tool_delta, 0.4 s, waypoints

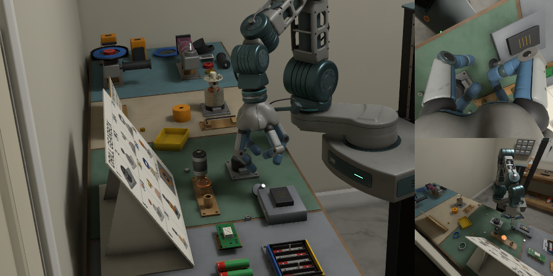R 92 767 1521, 8 99 -14, -87 0 -50, 50, tips 0 -39 158, 21 0 125, 0 31 157, -21 0 124. Base. Camera 838, -2 41 91, 100 6 0

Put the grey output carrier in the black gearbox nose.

R501524510499527499507t500500500i499500501m500508501r500500500
